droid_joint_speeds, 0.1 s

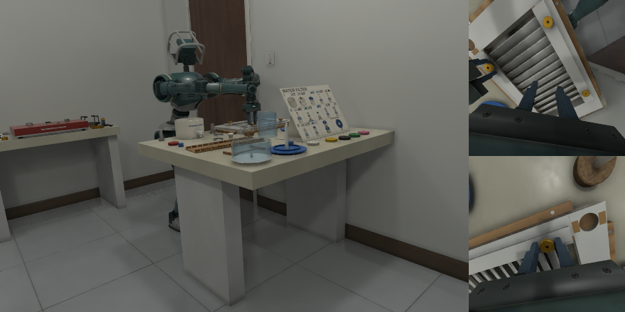R joints 89 -5 -96 54 -87 84 -104, 530 65 794, 0 1 -100, -30 -96 -1, 33. L joints 93 51 -77 115 98 -103 99, 401 200 911, 0 0 -100, -56 83 0, 36. Torso joints 261. Base. Camera 1787 -1557 1055, -64 73 -22, 76 65 -6

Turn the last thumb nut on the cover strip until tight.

[-0.01, 0.00, 0.02, -0.01, -0.01, 0.02, -1.68, 0.70, 0.00, 0.00, 0.00, 0.00, 0.00, 0.00, 0.00, 0.67, 0.000, 0.000, 0.000, 0.00]
